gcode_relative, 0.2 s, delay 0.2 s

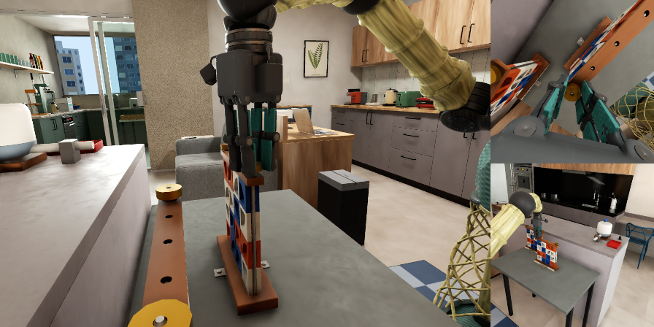R 912 -219 257, 0 0 -100, -100 -8 0, 25. Base. Camera 1145 106 350, -55 -80 -24, -82 57 -3

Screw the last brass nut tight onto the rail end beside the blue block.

G91 G1 X-0.2 Y0.2 Z-0.4 A0.2 B-0.3 C-25.2 S17.5
